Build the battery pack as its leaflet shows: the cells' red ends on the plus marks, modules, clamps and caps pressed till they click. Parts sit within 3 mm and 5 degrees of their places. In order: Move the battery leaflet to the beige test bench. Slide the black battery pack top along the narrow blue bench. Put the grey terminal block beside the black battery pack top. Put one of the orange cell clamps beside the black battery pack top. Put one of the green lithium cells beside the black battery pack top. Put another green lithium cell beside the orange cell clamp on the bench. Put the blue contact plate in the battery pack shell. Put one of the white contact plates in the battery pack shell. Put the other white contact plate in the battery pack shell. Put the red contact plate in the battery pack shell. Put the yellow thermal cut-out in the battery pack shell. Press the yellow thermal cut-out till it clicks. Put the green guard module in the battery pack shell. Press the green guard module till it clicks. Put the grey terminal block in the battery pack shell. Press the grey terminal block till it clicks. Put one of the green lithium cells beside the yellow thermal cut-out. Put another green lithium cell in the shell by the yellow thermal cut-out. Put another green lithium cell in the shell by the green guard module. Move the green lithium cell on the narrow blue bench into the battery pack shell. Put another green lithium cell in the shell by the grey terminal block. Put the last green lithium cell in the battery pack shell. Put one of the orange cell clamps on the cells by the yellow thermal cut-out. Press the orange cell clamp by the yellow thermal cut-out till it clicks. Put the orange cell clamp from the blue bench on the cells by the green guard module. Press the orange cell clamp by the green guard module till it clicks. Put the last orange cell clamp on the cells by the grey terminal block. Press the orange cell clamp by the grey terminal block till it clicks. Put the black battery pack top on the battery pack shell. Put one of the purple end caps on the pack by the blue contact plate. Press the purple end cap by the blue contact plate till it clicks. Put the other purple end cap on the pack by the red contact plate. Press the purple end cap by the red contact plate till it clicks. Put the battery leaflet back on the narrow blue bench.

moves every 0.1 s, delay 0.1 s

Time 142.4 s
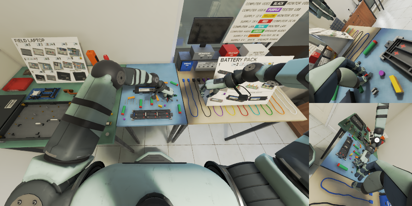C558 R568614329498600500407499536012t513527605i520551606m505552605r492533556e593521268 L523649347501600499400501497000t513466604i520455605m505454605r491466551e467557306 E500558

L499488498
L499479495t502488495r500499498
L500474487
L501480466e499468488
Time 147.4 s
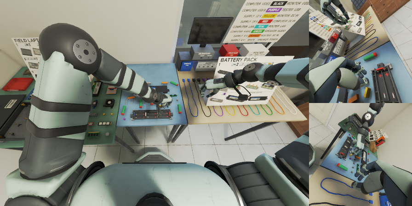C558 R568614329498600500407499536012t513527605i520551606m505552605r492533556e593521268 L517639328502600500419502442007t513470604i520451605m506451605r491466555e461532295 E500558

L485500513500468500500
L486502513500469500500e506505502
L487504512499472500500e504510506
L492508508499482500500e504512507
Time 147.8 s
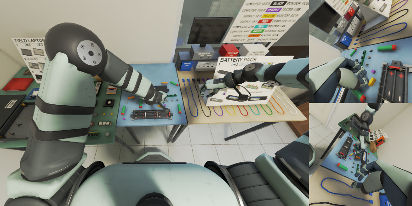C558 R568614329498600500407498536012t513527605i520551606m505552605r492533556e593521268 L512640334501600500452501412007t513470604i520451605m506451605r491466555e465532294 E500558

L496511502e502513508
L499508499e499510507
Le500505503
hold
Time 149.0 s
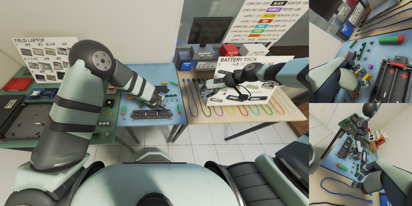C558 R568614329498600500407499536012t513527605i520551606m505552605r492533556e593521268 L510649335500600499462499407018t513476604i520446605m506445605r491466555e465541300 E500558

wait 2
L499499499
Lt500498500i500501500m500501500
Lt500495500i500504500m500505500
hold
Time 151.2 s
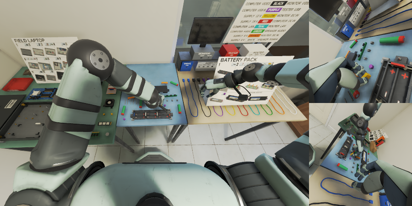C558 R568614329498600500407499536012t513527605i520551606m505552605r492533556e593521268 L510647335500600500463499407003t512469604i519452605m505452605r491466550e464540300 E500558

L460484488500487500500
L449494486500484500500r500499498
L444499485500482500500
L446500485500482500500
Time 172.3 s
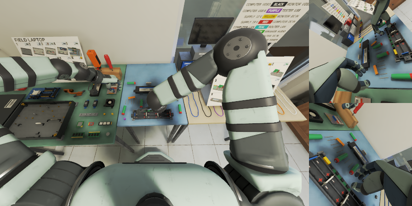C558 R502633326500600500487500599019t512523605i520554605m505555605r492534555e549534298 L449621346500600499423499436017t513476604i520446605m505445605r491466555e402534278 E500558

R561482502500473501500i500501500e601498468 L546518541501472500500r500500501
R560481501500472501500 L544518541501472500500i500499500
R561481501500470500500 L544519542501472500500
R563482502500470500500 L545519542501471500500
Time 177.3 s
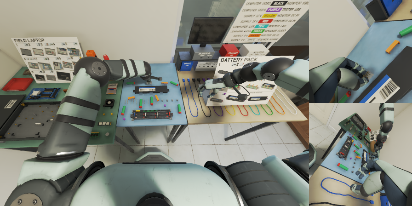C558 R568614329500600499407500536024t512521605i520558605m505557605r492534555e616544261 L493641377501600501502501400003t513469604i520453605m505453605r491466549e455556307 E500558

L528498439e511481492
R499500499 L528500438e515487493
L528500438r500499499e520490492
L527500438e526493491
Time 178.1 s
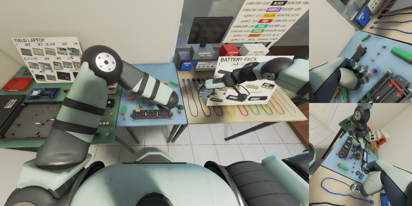C558 R568614330500600499407500536024t512521605i520558605m505557605r492534555e615544262 L515640329500600500503500400003t513469604i520453605m505453605r491464547e469544300 E500558

L501512494
L499507499
hold
hold
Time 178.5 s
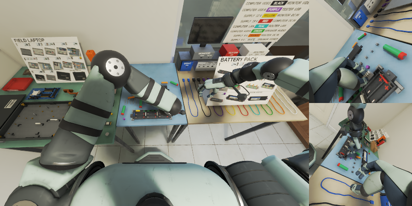C558 R568614330500600499407500536024t512521605i520558605m505557605r492534555e615544262 L516644326500600499503499400003t513469604i520453605m505453605r491464547e474546299 E500558

hold
hold
L499503500502501498500e497506504
L498507500504502497500e496511507
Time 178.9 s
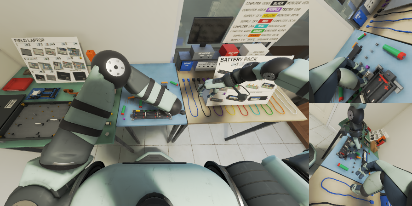C558 R568614330500600499407500536024t512521605i520558605m505557605r492534555e615544262 L516644327500600500503500400003t513469604i520453605m505453605r491464547e474546299 E500558

L498509499e497513507
L499508499502500499500e498514506
L499505499e499509503
hold
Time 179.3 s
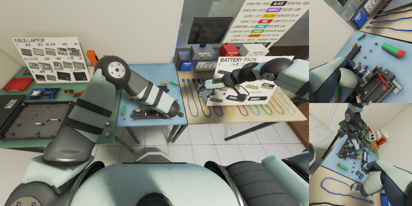C558 R568614330500600499407500536024t512521605i520558605m505557605r492534555e615544262 L516648327503600504502504400003t513469604i520453605m505453605r491464547e473551302 E500558

hold
hold
Lt501494498i499503499m500503499
Lt500499500i500501500m500501500
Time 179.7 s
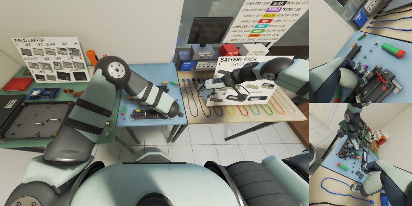C558 R568614330500600499407500536024t512521605i520558605m505557605r492534555e615544262 L516647327503600504502504400003t513469604i520453605m505453605r491464547e472552302 E500558

Lt500501500i500499500m500499500
hold
Lt500501500i500499500m500499500
Li500498500m500498500
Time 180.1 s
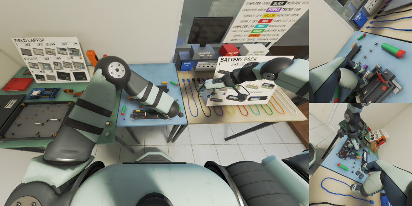C558 R568614330500600499407500536024t512521605i520558605m505557605r492534555e615544262 L516648327503600504502504400006t513471604i520452606m505452605r491464547e472552302 E500558

Lt500503500i500497500m500497500
hold
Lt500502500i500497500m500498500r500501501
Lt501500500m500498500r500501504
Lt500499500r500501504
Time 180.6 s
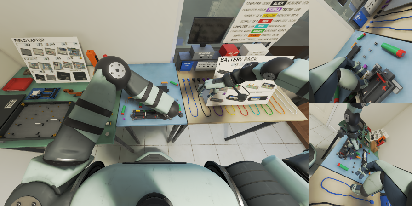C558 R568614330500600499407500536024t512521605i520558605m505557605r492534555e615544262 L516648327503600504502504400012t513474604i520449606m505449605r491464547e472552302 E500558

Lt500500501r500501505
L500497499t499500500r500501504
L500492499r500501504
L500490499499500501500
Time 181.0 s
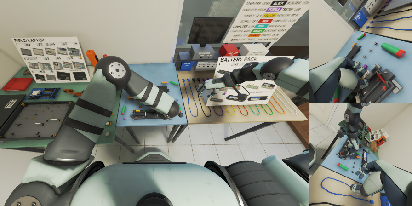C558 R568614330500600499407500536024t512521605i520558605m505557605r492534555e615544262 L516647327503600504502504400013t513474605i520448606m505447605r491466553e473552302 E500558

L499490498496500502500
L500493498496500502500
hold
L499499499499500501500
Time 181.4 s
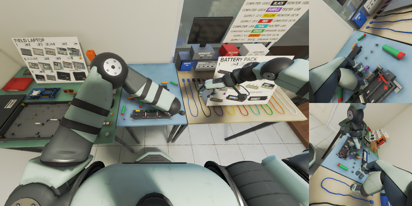C558 R568614330500600499407500536024t512521605i520558605m505557605r492534555e615544262 L516644326501600500502500400013t512474604i520448606m505447605r491466555e471549301 E500558

hold
hold
hold
Lt500497500i500504500m500503500
Lt500496500i500506500m500505500
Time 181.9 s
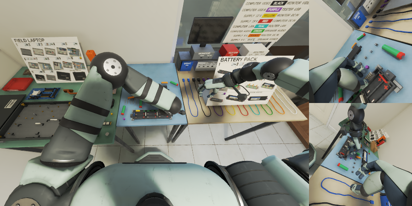C558 R568614330500600499407500536024t512521605i520558605m505557605r492534555e615544262 L516644326500600499502499400013t512474604i520448606m505448605r491466555e472549301 E500558

Lt500496500i500506500
Lt500496500i499506500m500505500
Lt500496500i499506499m500505500
Lt500496500m500505500
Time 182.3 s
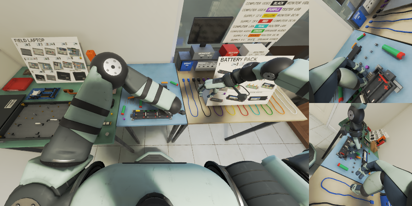C558 R568614330500600499407500536024t512521605i520558605m505557605r492534555e615544262 L516644326500600499502499400002t512469604i520455606m505453605r491466555e472549301 E500558

Lt500496500m500504500
Lt500499500m500501500
Lt501495498i500503499m500502498r500500499
Lt501494498m500503498r500500497
L499501499i499503499
L499504499
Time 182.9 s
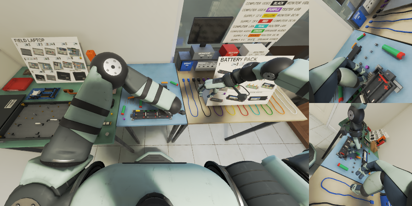C558 R568614330500600499407500536024t512521605i520558605m505557605r492534555e615544262 L516644326500600499502499400000t513465604i520458605m506458604r491466554e472549301 E500558

L499507499r500500498
L500508499
L499508498r500499498
hold
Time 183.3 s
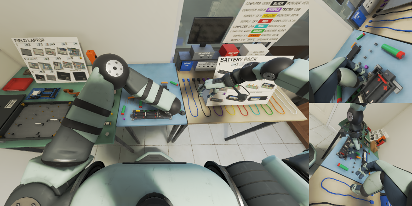C558 R568614330500600499407500536024t512521605i520558605m505557605r492534555e615544262 L516646327500600499502499400000t512465604i519459605m506458604r491466551e472550302 E500558

Lr500499499
Lr500499499
hold
L498497498t501497499i500500501m499500500
L497486498500502500500t500504500i501493501m500493501r500501502
L491479501500510500500t500512501i501486501m501487501r500501505
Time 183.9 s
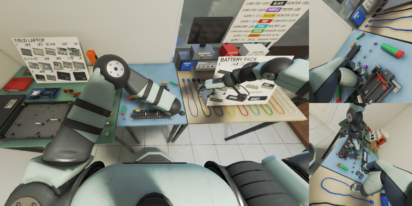C558 R568614330500600499407500536024t512521605i520558605m505557605r492534555e615544262 L516646327500600499502499400000t512465604i520458605m505458605r491465549e472550302 E500558

L480481504500522500500t500515500i500484500m500484500r500501506
R498499498500500500500 L471488506500531499500m500489500
R498499499 L467495507499535499500
L467499508499536500500e421506501
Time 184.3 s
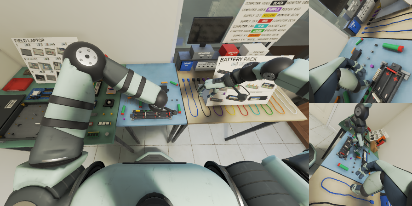C558 R567614330499600499407500536024t512521605i520558605m505557605r492534555e615544262 L509639328500600499474499403022t512478604i520443606m505443605r491466555e455543303 E500558

L469500508500536500500i500499500
L469500507500536499500
L469499507500537499500
L468499508501537499500
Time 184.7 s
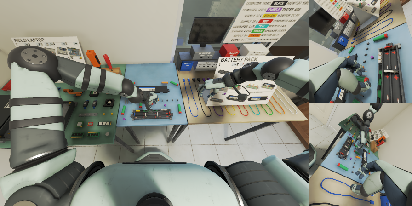C558 R568614330499600499407500536024t512521605i520558605m505557605r492534555e616544261 L497639332500600498430499428027t513481604i520441605m506441605r491466556e426546301 E500558

L468499508501537499500
L469500508500535499500
L470502507500534500500
L477506505500527500500
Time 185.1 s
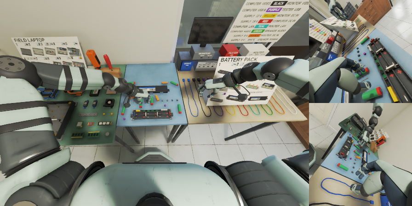C558 R568614330499600499407500536024t512521605i520558605m505557605r492534555e616544261 L484639336501600499404501473027t513481604i520441605m506441605r491466556e413548297 E500558

L488511502500515500500
L496512499
hold
hold
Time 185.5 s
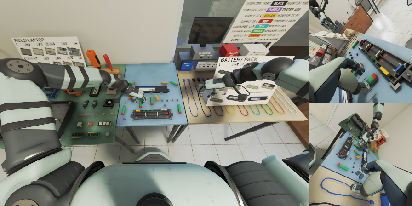C558 R568614329499600499407500536024t512521605i520558605m505557605r492534555e616544261 L478643337501600499400501499027t513481604i520441605m506441605r491466556e414551298 E500558

hold
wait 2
L500500500
hold
hold
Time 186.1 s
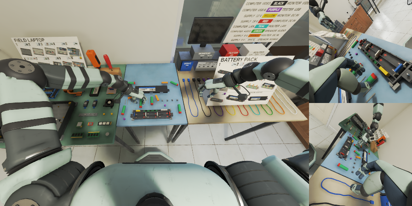C558 R568614330499600499407500536024t512521605i520558605m505557605r492534555e616544261 L478643337501600499400501498027t513481604i520441605m506441605r491466556e414551299 E500558

hold
L500505498e499506502
L501511498501500500500e501509504
L500513499e502511505
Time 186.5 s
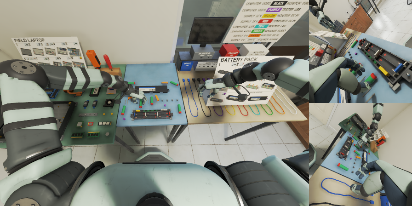C558 R568614330499600499407500536024t512521605i520558605m505557605r492534555e616544261 L478645337501600499400501498027t513481604i520441605m506441605r491466556e414552299 E500558

L500512499
L500511500
L499511499
hold
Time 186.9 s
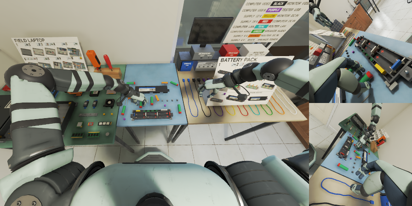C558 R568614330499600499407500536024t512521605i520558605m505557605r492534555e616544261 L478650337501600500400501498027t513481604i520441605m506441605r491466556e415556301 E500558

hold
L500500499
hold
Lt500499500i500502500m500501500
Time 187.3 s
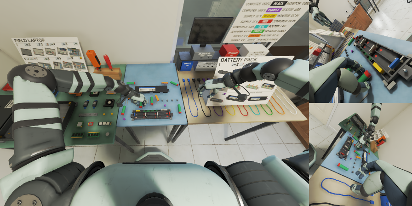C558 R568614329499600499407500536024t512521605i520558605m505557605r492534555e616544261 L478652337501600500400501498027t513481604i520441605m506441605r491466556e415557301 E500558

Lt500496500i500505500m500505500
Li500505500
Lt500496500i500506500m500505500
Lt500496500i500506500m500505500
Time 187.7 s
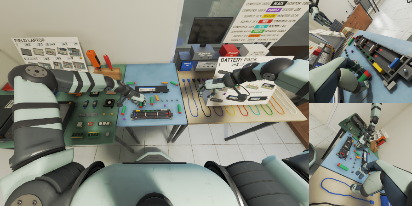C558 R568614330499600499407500536024t512521605i520558605m505557605r492534555e616544261 L478652337501600500400501498019t513477604i520446606m505446605r491466556e415557301 E500558

Li500506500m500505500
Lt500501500i500501500m500505500
Lt500497499i500502499m500501499r500500499
Lt501491498i499504498m499502498r500500498
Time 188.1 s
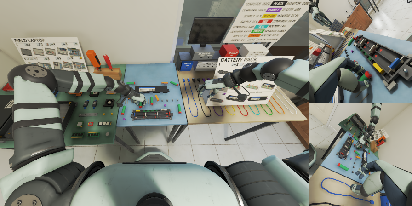C558 R568614330499600499407500536024t512521605i520558605m505557605r492534555e616544261 L478652337501600500400501498015t512478605i520449606m506450606r491466556e415557301 E500558

Lt501488497i499505498r500500497
Lm500503498
Lm500504499r500500498
L500497499r500500498
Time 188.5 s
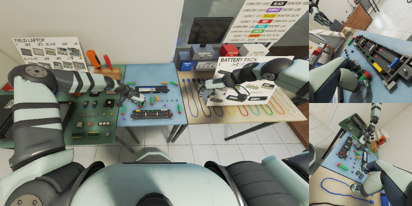C558 R568614330499600499407500536024t512521605i520558605m505557605r492534555e616544261 L478652337501600500400501498014t512475604i520449605m505449605r491466553e415557301 E500558

L500487499r500500498
L500478498501497500500
L500475493501486500500m500505498r500500498
L501479489502474500500
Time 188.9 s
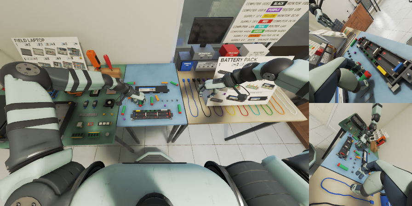C558 R568614329499600499407500536024t512521605i520558605m505557605r492534555e616544261 L478646337500600501400501494013t512475604i520449605m505449605r491466551e414554299 E500558

L501487487503467499500
L502495486503465499500r500499498
L502499486503465499500e494499496
L502499487503465498500
